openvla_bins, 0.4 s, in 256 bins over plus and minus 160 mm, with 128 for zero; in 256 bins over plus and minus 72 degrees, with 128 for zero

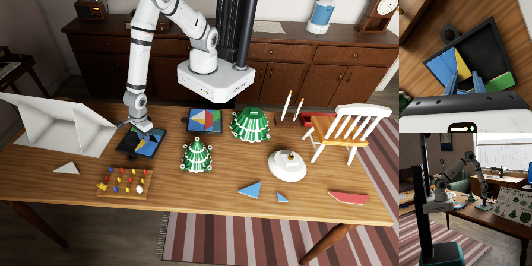R -251 28 1010, -2 70 71, -75 -48 45, 33. Base. Camera 774, 2 -71 -71

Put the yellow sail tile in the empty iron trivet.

128 128 128 128 128 128 112 128 128 128
